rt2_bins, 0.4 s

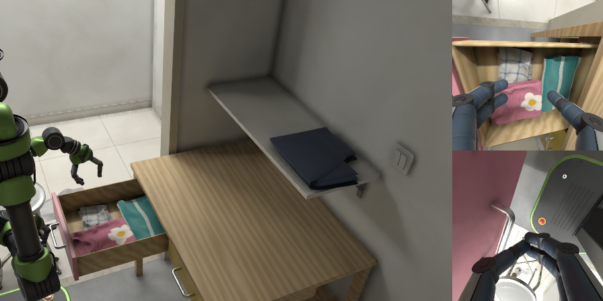R 160 48 683, 24 13 -96, -85 -45 -27, 0, tips 0 -5 144, 12 4 146, -12 4 146. L 391 207 819, 23 -12 -97, 97 -7 24, 57, tips 0 38 146, 12 -37 147, -12 -37 147. Base. Camera 53 -1356 2104, 43 69 -58, 88 -46 10

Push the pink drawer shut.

0 128 128 118 128 128 128 255 128 128 128 128 128 128 128 127 128 132 131 129 130 125 130 139 128 128 128 128 128 128 128 128 128 128 128 128
